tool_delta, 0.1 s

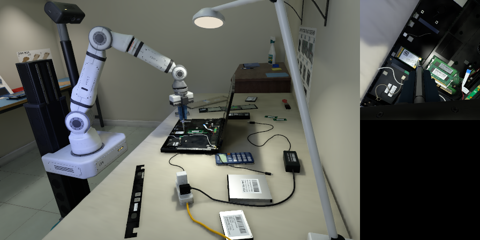R -21 409 1129, 0 100 0, 90 0 43, 11. Base. Camera 505, -3 35 94, 100 9 0

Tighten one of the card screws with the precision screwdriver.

R501503500500500440489 B500500500
